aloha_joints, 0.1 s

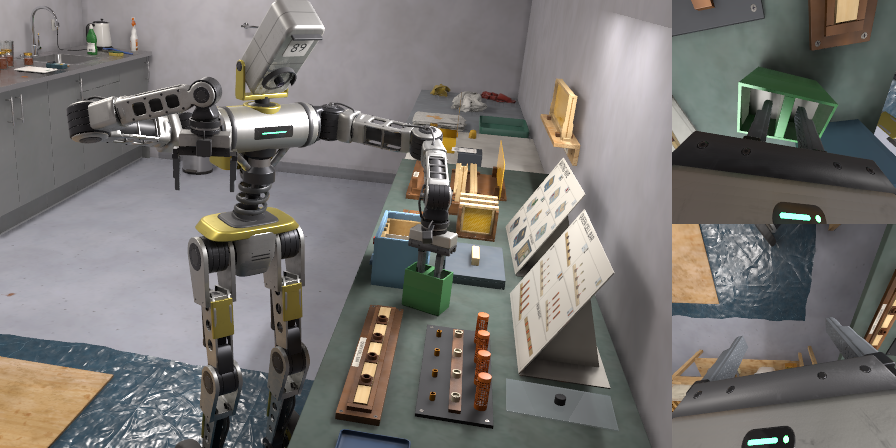R joints 128 72 -100 119 -66 107 -100, 330 -300 328, 0 0 -100, 49 87 0, 110. L joints 87 34 -102 72 -88 77 -28, 540 217 88, 0 0 -100, -92 -40 0, 32. Torso joints 485. Base. Camera 1759 -954 810, -77 55 -34, 56 82 6
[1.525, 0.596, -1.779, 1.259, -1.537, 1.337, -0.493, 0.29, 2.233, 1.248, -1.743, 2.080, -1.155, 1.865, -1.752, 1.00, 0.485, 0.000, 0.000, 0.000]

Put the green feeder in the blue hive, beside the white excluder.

[1.525, 0.595, -1.779, 1.259, -1.537, 1.337, -0.501, 0.00, 2.234, 1.248, -1.743, 2.080, -1.155, 1.865, -1.752, 1.00, 0.485, 0.000, 0.000, 0.000]
